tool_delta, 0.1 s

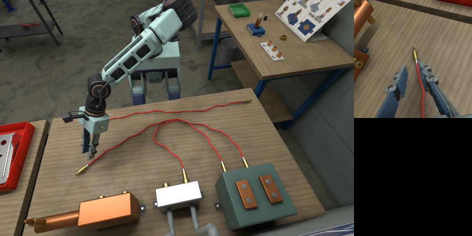R -356 634 288, -36 84 -41, -75 0 66, 28. Base. Camera 1592, -1 82 57, 100 2 0

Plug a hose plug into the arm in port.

R504509524498500503500 B500500500
